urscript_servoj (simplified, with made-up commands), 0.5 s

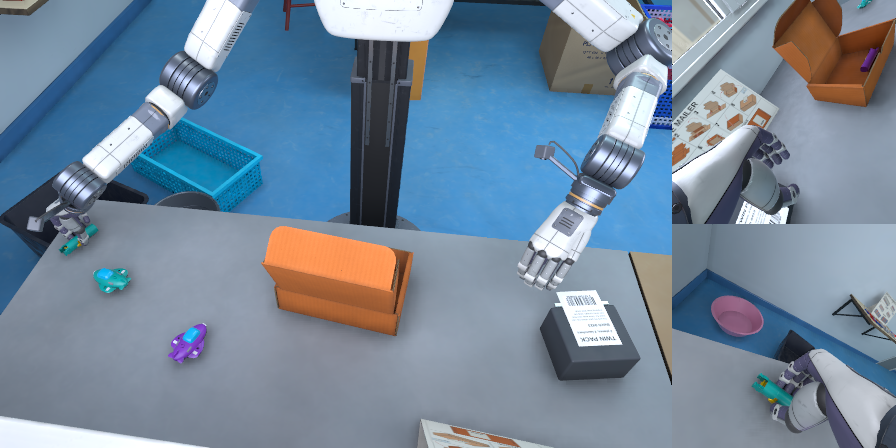R joints 22 32 6 52 -11 -82 94, 455 -642 777, 0 0 -100, -37 -93 0, 19, tips 15 28 125, 21 62 126, 4 62 126, -13 61 121, -27 58 109. L joints 14 59 -28 101 70 -50 -18, 504 327 896, 0 0 -100, -80 61 0, 37, tips 15 -21 124, 21 -73 125, 4 -73 125, -13 -73 122, -27 -76 109. Torso joints 798. Base. Camera 1093 57 1608, -67 -11 -74, -14 99 -1
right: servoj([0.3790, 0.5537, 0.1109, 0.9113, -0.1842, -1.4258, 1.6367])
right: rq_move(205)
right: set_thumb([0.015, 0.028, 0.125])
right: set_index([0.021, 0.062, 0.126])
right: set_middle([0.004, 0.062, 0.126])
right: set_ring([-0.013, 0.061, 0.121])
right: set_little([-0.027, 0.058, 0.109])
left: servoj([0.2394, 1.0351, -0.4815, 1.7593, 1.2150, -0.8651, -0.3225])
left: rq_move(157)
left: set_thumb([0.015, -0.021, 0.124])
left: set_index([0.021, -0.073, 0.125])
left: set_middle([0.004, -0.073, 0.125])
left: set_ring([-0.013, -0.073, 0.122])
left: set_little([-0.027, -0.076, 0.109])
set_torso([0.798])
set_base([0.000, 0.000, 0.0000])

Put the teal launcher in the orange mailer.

right: servoj([0.3496, 0.5810, 0.1428, 1.0654, -0.1634, -1.5519, 1.5838])
right: rq_move(245)
right: set_thumb([0.016, 0.044, 0.121])
right: set_index([0.020, 0.052, 0.123])
right: set_middle([0.004, 0.056, 0.124])
right: set_ring([-0.012, 0.059, 0.121])
right: set_little([-0.027, 0.056, 0.109])
left: servoj([0.2406, 1.0342, -0.4820, 1.7585, 1.2147, -0.8660, -0.3226])
left: rq_move(158)
left: set_thumb([0.015, -0.022, 0.124])
left: set_ring([-0.012, -0.073, 0.122])
left: set_little([-0.027, -0.075, 0.109])
